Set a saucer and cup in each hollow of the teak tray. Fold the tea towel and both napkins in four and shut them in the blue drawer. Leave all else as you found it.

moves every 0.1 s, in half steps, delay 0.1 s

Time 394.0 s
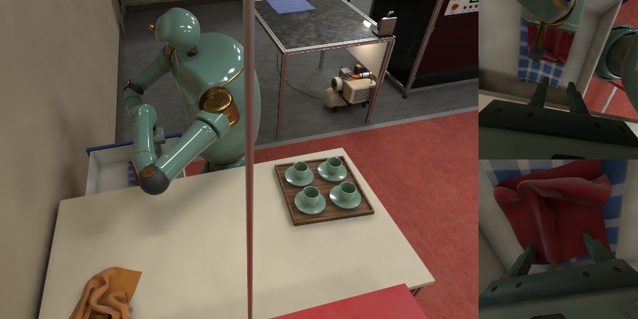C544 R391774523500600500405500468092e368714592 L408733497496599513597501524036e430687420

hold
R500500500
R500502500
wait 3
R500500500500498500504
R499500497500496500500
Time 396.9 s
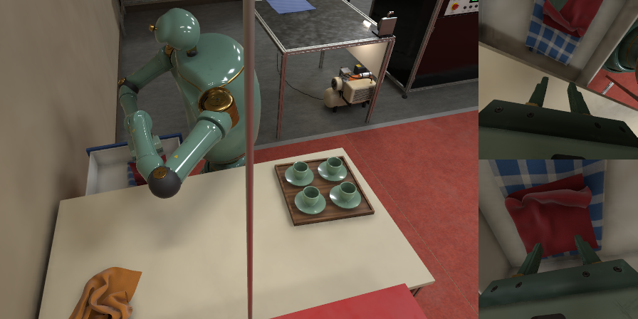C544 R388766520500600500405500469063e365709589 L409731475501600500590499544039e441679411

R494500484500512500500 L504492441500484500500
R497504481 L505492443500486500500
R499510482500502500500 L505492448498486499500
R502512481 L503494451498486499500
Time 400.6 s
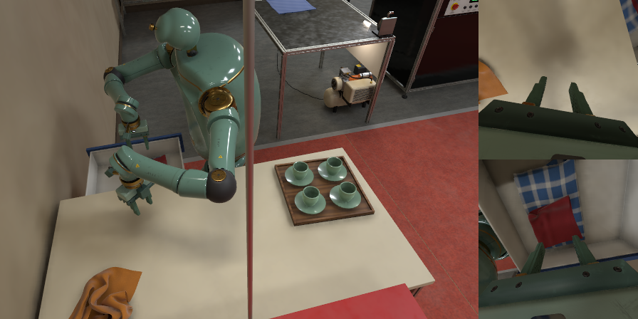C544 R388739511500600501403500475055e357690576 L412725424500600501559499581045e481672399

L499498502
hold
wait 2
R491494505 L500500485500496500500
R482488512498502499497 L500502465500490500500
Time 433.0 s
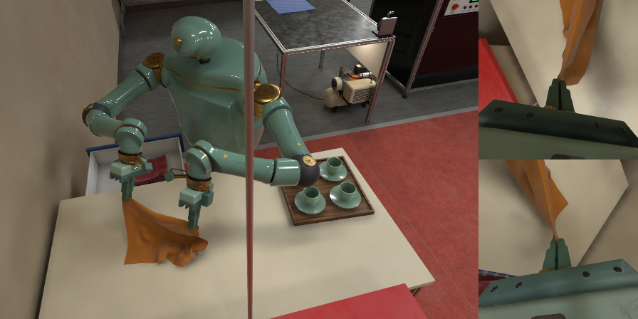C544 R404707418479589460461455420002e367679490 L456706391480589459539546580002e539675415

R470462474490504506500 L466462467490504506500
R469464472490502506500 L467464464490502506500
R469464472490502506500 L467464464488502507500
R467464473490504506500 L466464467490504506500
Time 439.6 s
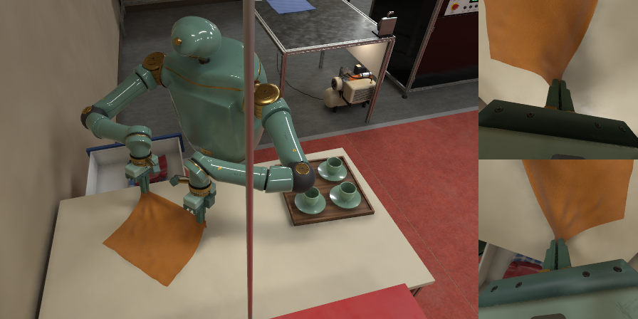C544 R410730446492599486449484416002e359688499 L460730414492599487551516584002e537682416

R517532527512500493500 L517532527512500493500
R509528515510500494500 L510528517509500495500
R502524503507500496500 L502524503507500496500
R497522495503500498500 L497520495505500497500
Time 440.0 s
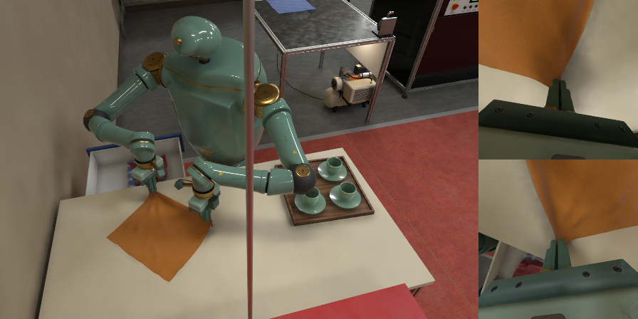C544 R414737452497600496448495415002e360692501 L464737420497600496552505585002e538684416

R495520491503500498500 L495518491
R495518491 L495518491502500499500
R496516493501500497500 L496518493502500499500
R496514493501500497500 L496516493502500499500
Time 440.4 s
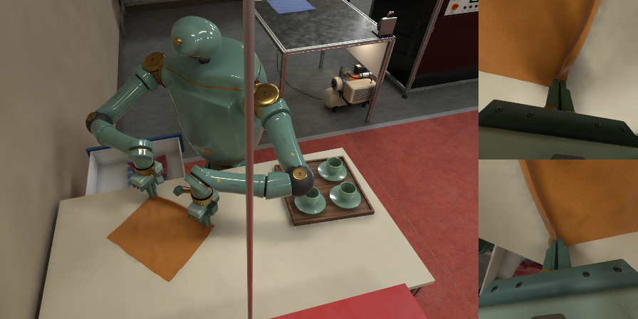C544 R413742451499600499448498414002e361695501 L463741419499600499552502586002e537687417

R495512496502500499500 L497510495502500499500
R498510497 L498508497
hold
hold
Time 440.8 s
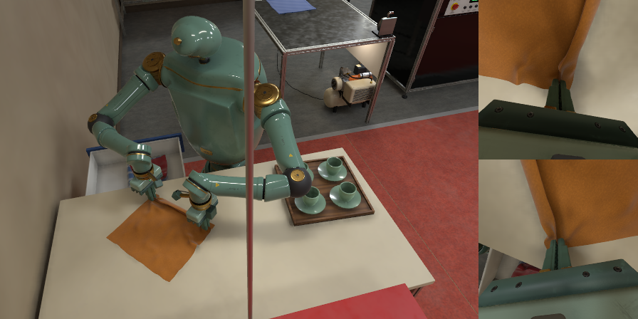C544 R412744449500600500448500414003e362697501 L462744418500600500552500586002e535688417

hold
L500500500
hold
hold
L501500502
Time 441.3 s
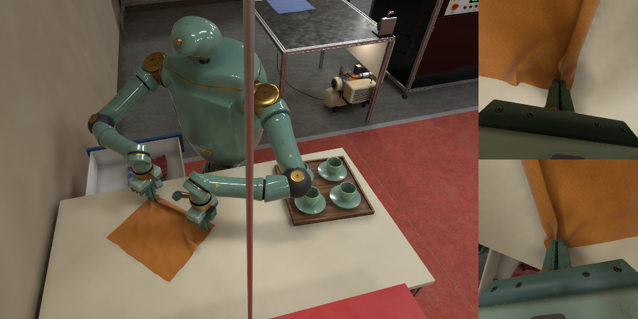C544 R412744449500600500448500414003e362697501 L462744417500600500552500586002e535688417

L501502502
R499502503500500500506 L500504500500500500510
R500502504 L501502502500500500507
R503502505500500500507 L501500506500500500513
R505498509 L505498509
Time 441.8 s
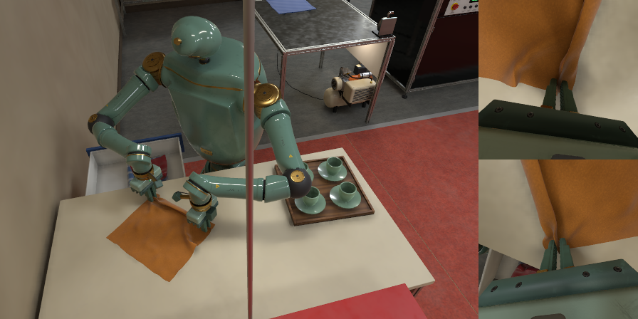C544 R412745450501600500448500414008e362697502 L462745418500600500552500586008e535689417

R505500509500500500507 L505498509500500500507
R504502507 L504500507
R504502507500500500507 L504502507500500500507
R505502509 L505500509
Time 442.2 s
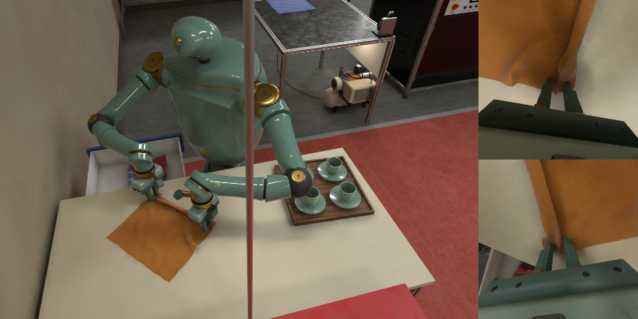C544 R413745451501600500448500414021e361698502 L463745419500600500552500585022e536689417

R505502509500500500507 L505498509500500500507
R504502507 L504496507
R504502507500500500506 L504498507500500500506
R504502507 L504502507
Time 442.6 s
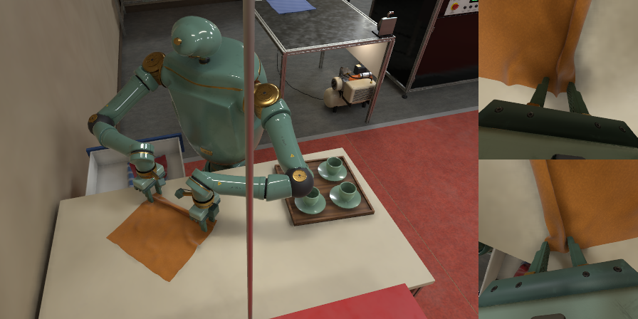C544 R414746452501600500448500414035e361698502 L464745421500600500552500586036e537689417

R505502509 L505504509
R505502509 L505502509
R506502510 L506502510
R507502512 L507504512
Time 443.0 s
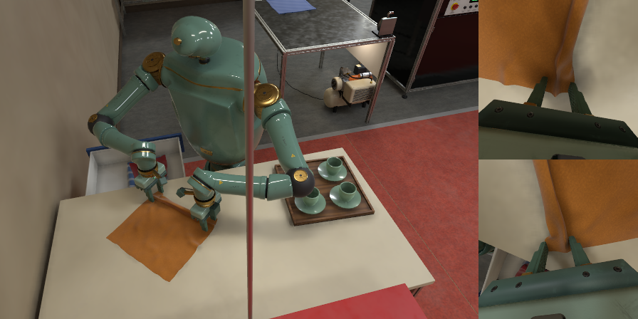C544 R415746454500600499448500414042e361698503 L465746422500600500552500585042e538689418

R508502514 L507504512
R506502513 L508504514
R506502513 L508504514
R507502512 L508502514
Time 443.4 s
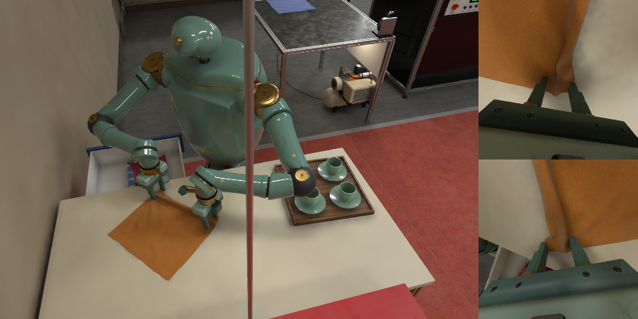C544 R416746456500600499448499414042e361698503 L466746424499600499552501586042e539689418

R507502512 L507502512
R506502510 L505502509
L503502505
hold
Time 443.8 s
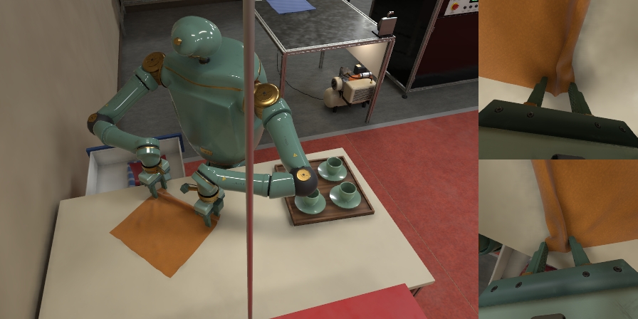C544 R418746458500600499448499414042e360698503 L467746426500600500552501586042e540689418

hold
R501494502 L501494502
R500484500 L501484502
R500474500503500501500 L501472502
R500466500503500501503 L500466500502500499503
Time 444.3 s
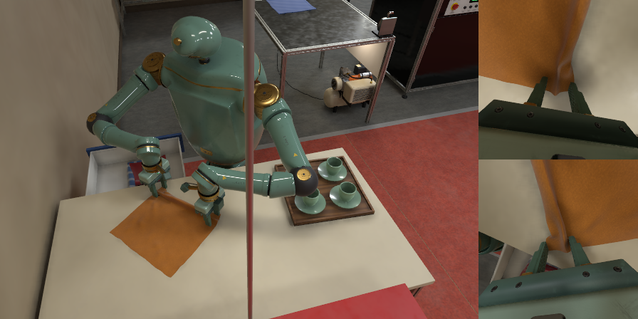C544 R418745459500600499448500414041e360697503 L468745427500600500552500586042e540688418

R501464497 L499464498
R499464494 L497464495500500500504
R489470481 L490468483
R479474469500500500505 L480474470500500500503
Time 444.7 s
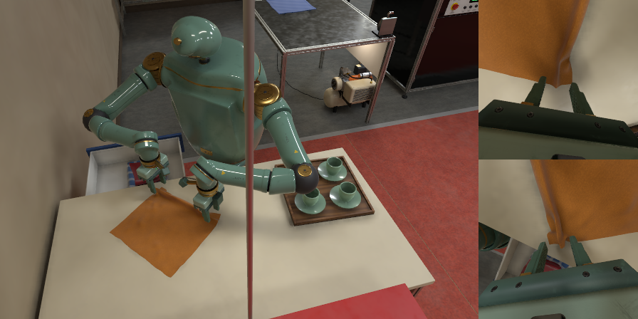C544 R418737458500600501448501414044e359690500 L467737426500600500552500585047e540683417

R473480460e505494492 L473480460
R473484456500500500503 L473484456500500500503
R473488456 L472486454
R473486456 L472488454
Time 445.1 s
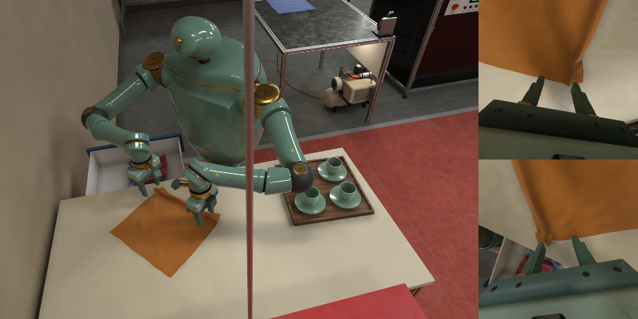C544 R412733450500600501449501414052e360688498 L462732418500600501552499585053e535681415

R472488458 L474488457
R476488461498500501504 L477488462500500500503
R482490471 L481490472
R488494479 L488492479
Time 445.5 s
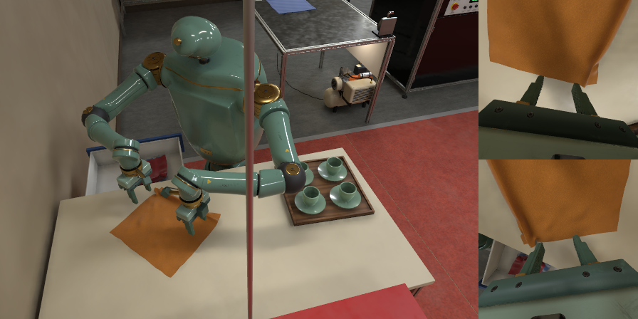C544 R407730440500600501449501414056e362686496 L457730409501600501552499585056e529680414

hold
R499498498 L499498498
hold
hold
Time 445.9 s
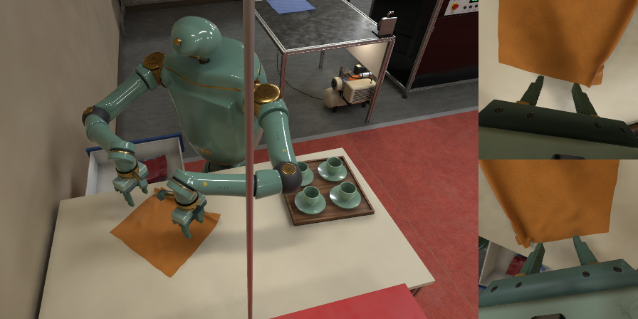C544 R405730437500600501449501414056e363685495 L455729406501600501552499585056e527679413

hold
R502510503500502500500 L500512500498502501500
R505524509500504500500 L497526499498504501500
R507538512499506498500 L496538500500508500500
R508544514499508498500e501538513 L493544500501510502500
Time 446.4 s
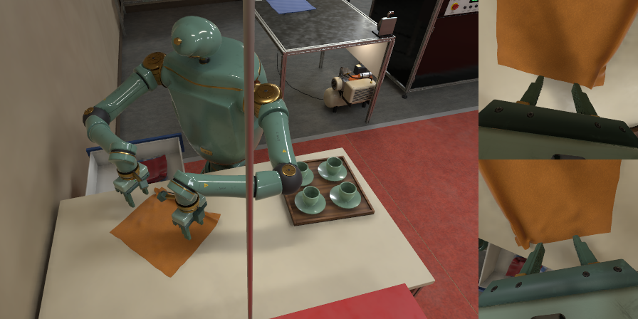C544 R405731438500600501448500415056e363687495 L455731406500600500553500585056e527681414

R508544514500508500500e503538512 L493544500499508503500
R506538510500506500500 L496538500498506501500
R504528507 L500528500
R500520504 L500520500
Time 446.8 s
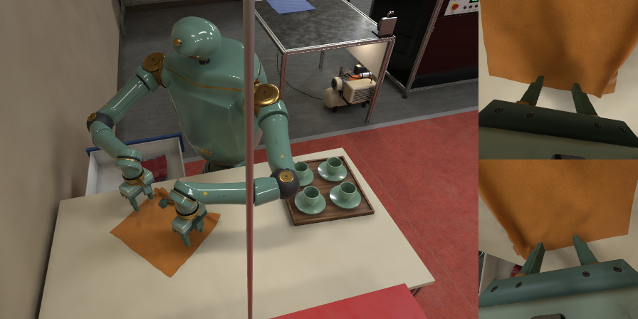C544 R407741440500600501443501418056e363694498 L453741405500600500558500581056e526687415

R499512503 L501514502
R500508500 L501510502
R500504500
hold
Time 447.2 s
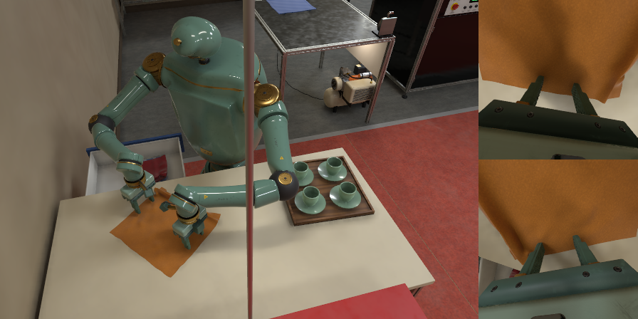C544 R407745441501600500443501418056e364696499 L453745405500600500559500581056e526690415

hold
hold
R501502502 L500502500
R501504502 L500504500
R500504500 L501504502
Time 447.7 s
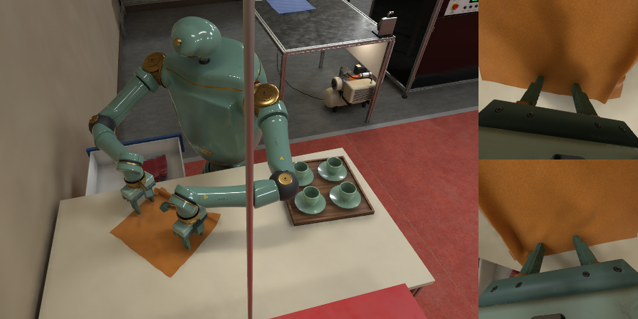C544 R407745441501600500443501418056e364697499 L453745405500600500559500581056e526690415

R500504500 L501504502
R501506502 L501506502
R501506502
R501506502500500500500
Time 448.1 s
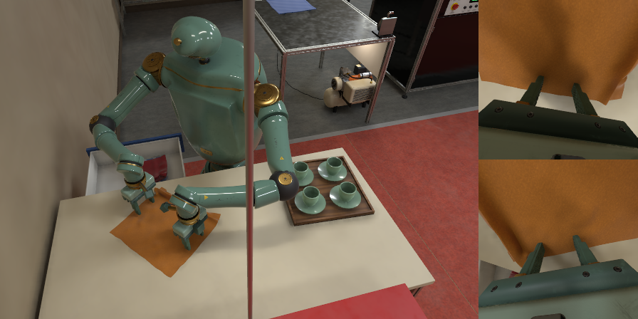C544 R407746441500600500443500418056e364697499 L453746405499600499559501581056e526690416

hold
hold
R501506502500500500490 L501506502502500499492
R501506502500500500490
hold
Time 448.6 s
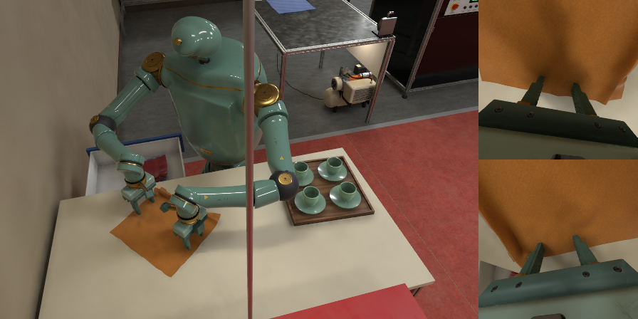C544 R407746441500600500443500418048e364697499 L453746405499600499559501581048e526690415

R500506500500500500503
R500504500500500500495 L501506502502500499493
hold
R500504500500500500490
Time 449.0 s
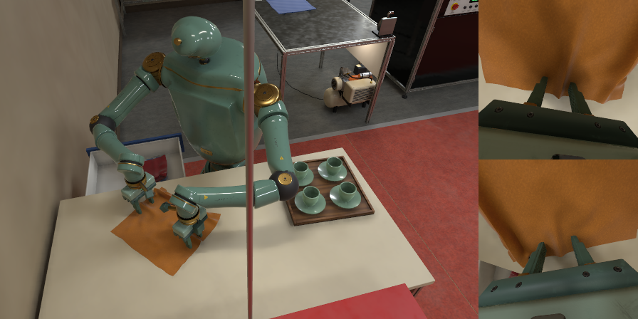C544 R407746441500600500443500418049e364697499 L453746405500600499559501581042e526690415

hold
R501506502500500500497 L501506502500500500494
hold
hold
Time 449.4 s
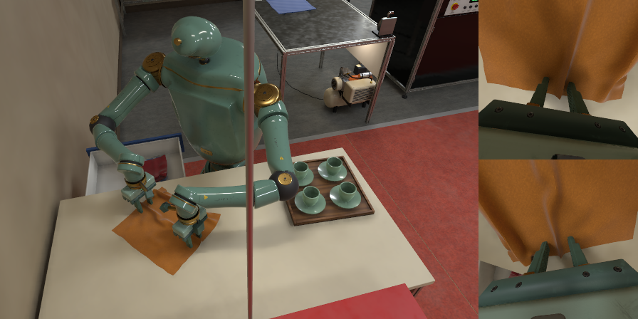C544 R407746441500600500443500418037e364697499 L453746405499600499559501581036e526690415

hold
R500504500502500499492 L501504502502500499494
hold
L500506500
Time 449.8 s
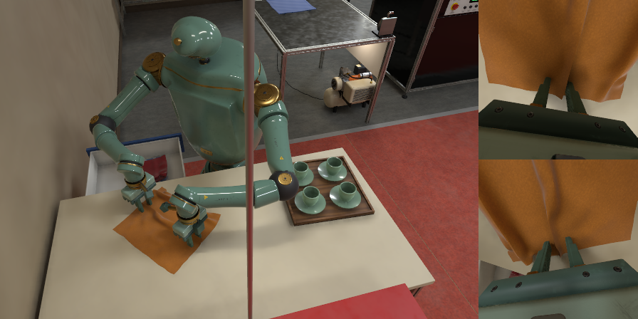C544 R407746441500600500443500418029e364697499 L453746406500600500559501581030e526690415

R499506503500500500503
R501506502500500500495 L500506500500500500494
hold
hold
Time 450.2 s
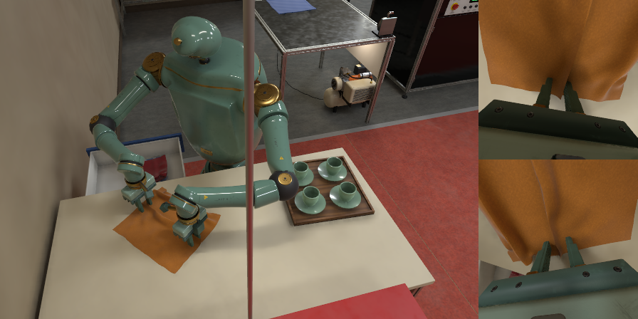C544 R407746441500600500443500418030e364697499 L453746405500600499559501581024e526690415

hold
R498506501500500500492 L501506502502500499493
hold
hold
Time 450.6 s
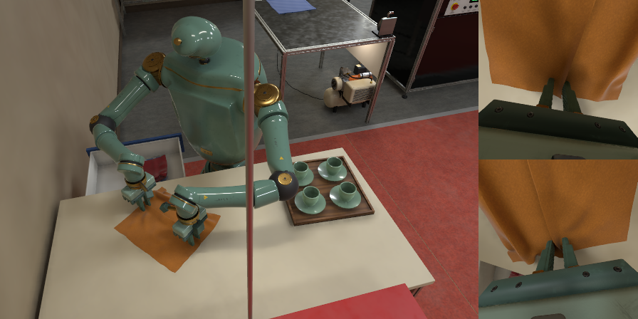C544 R407746441500600500443500418017e364697499 L453746405500600500559500581018e526690415

hold
R501504502500500500494 L501506502500500500493
hold
R498506501
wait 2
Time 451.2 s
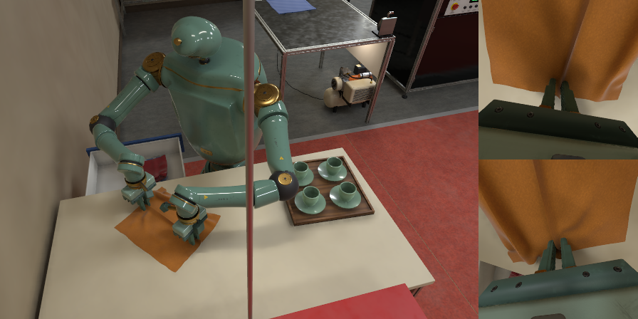C544 R407746441500600500443500418012e364697499 L453746406500600499559501581012e526690415

hold
R498506501502500499494 L502506499502500499494
R498506501502500499494 L502506499502500499494
L501506502500500500494
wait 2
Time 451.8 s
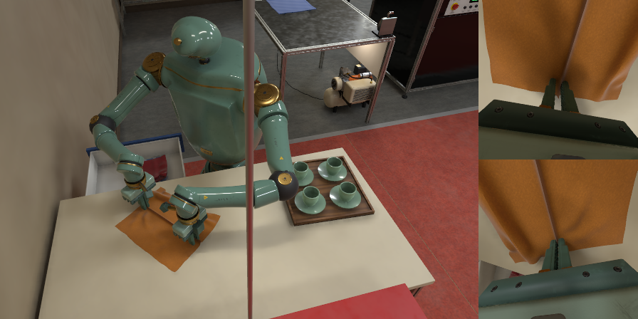C544 R407746441501600500443500418003e364697499 L453746406499600499559501581012e526690415

L502506499502500499495
hold
hold
hold
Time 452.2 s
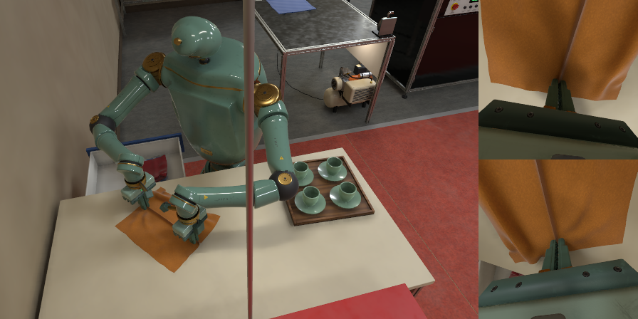C544 R407746441501600500443500418003e364697499 L453746406500600500559500581003e526690415

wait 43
R501500502 L502500499
R501494502 L500492500
R500484500500502500495 L500482500
R500474500 L501474502
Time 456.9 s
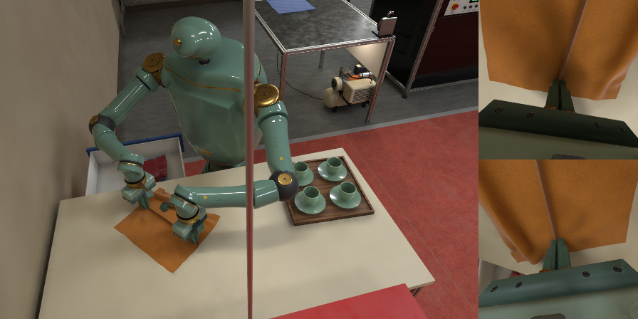C544 R407745441501600500443501418002e364697499 L453745406500600500559500581002e526690415

R501472502 L501472502
R503474501499500503500 L499474503
R503472501499502503500 L498470501
R504468502 L498468501
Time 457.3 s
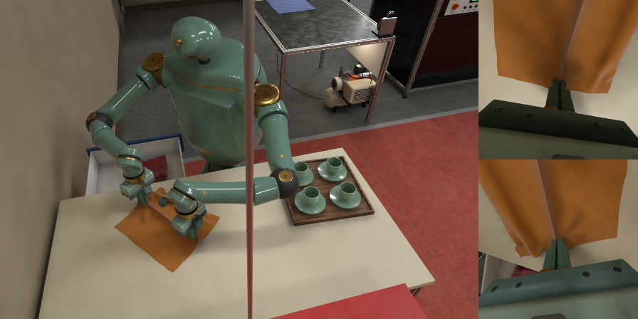C544 R408740441500600500442500419002e363693498 L453740406500600500559500581002e526686414

R505462504500502500500 L501462502500502500500
R506458506502504499500 L501458502
R508456505 L501456502500504500500
R508456505500502500500 L501456502
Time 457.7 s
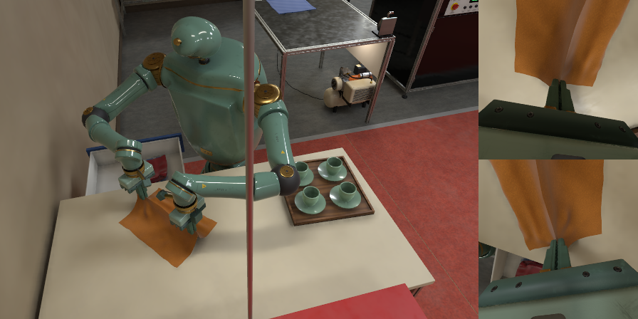C544 R409731441500600500440500420002e362687496 L453731406500600500560500580002e526682413

R506458506500504500500 L501458502502504499500
R506458506 L501458502
R509456506500502500500e500472496 L501456502500504500500
R512458509500504500500 L504458502500504500500
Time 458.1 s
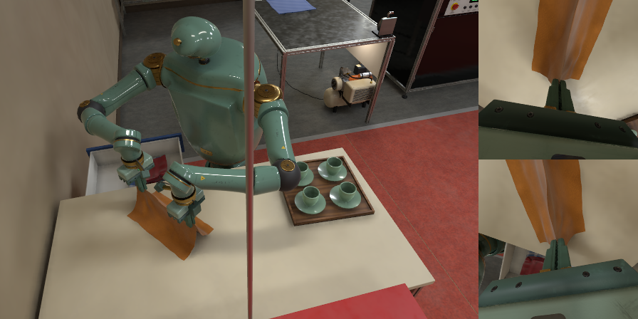C544 R410722442500600500438500421002e361679495 L453722406500600500562500579002e526676412

R521464511500510500500 L505464501500510500500
R528474516500516500500 L505474501500516500500
R536482520500518500500 L505484501500518500500
R541488522500520500500 L505488501500520500500
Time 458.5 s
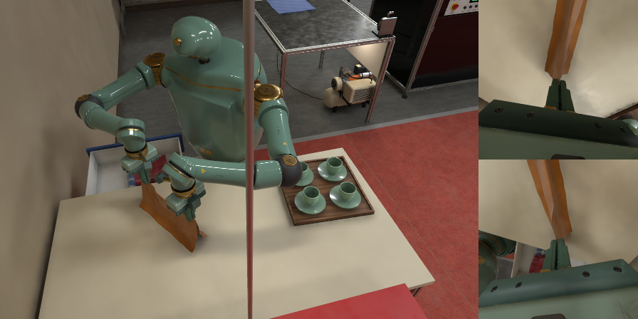C544 R415715445499600500432499427002e361672494 L454715406500600500568500573002e526671412

R544490522500522500500 L504490500500522500500
R544492522501522497500 L504490500500522500500
R542492523501522497500 L505492501500522500500
R542492523500522500500 L505492501500522500500
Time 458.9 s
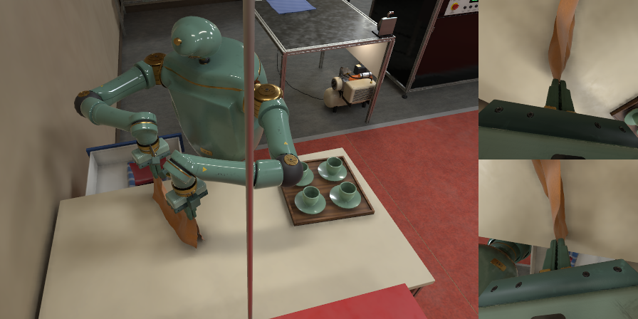C544 R424714450500600500421500439002e364667491 L455713406500600500579500561002e527671412

R542492523500522500500e519482486 L505492501500522500500
R542492523500520500500e519486486 L505492501500520500500
R541492522500520500500 L505492501500520500500
R541492522502522499500 L505492501500522500500
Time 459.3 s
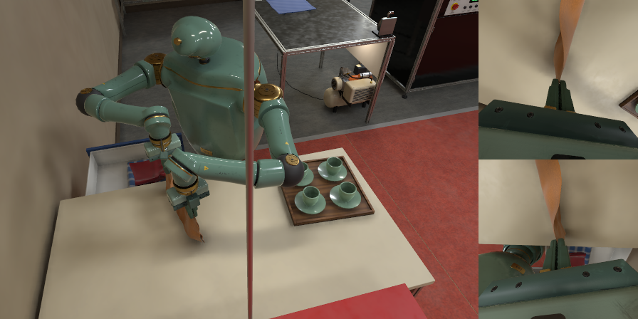C544 R433712455499600500412499452002e368663488 L456711406500600500588500548002e528671412

R544490522501522497500 L505492501500522500500
R544492522499520498500 L505492501500520500500
R539492521500518500500 L505492501500520500500
R535494519500518500500 L505494501500518500500
